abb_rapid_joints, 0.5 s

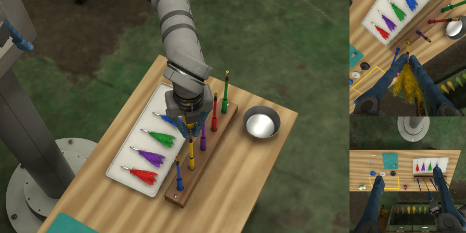R joints 132 30 -78 104 -99 141 -159, 327 -94 545, 0 0 -100, -18 98 0, 124. L joints 90 18 -77 70 -140 128 136, 623 91 266, 0 0 -100, 76 65 0, 5. Camera 900 -373 1292, -28 41 -87, 87 50 -5
T_ROB_R: MoveAbsJ [131.7,30.0,-77.7,103.5,-99.1,141.1,-159.4], vmax, fine, tool0;
T_ROB_R: g_MoveTo 124.0;
T_ROB_L: MoveAbsJ [90.5,18.2,-77.2,70.5,-140.2,128.4,136.5], vmax, fine, tool0;
T_ROB_L: g_MoveTo 5.2;

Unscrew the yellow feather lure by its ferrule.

T_ROB_L: MoveAbsJ [85.1,16.6,-67.4,70.4,-155.4,138.9,172.6], vmax, fine, tool0;
T_ROB_L: g_MoveTo 34.2;
